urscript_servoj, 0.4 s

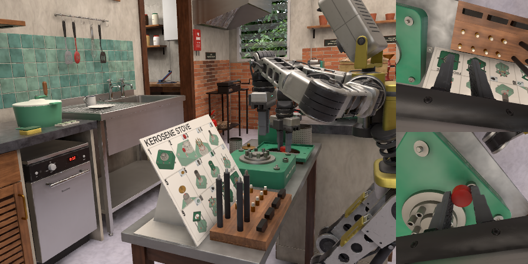R joints 103 4 -102 107 -80 76 -138, 312 53 877, 0 -1 -100, -85 52 0, 29. L joints 106 78 -82 125 107 -107 50, 318 312 995, 0 0 -100, 0 100 0, 24. Torso joints 333. Base. Camera 35 1324 1207, 44 -87 -20, -90 -44 -4
servoj([1.8030, 0.0755, -1.7773, 1.8675, -1.3988, 1.3330, -2.4171]) # right
rq_move(188) # right
servoj([1.8546, 1.3587, -1.4336, 2.1815, 1.8703, -1.8725, 0.8737]) # left
rq_move(198) # left
set_torso([0.333])
set_base([0.000, 0.000, 0.0000])

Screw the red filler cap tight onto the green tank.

servoj([1.7766, 0.0218, -1.7865, 1.8466, -1.4200, 1.3144, -2.4601]) # right
rq_move(211) # right
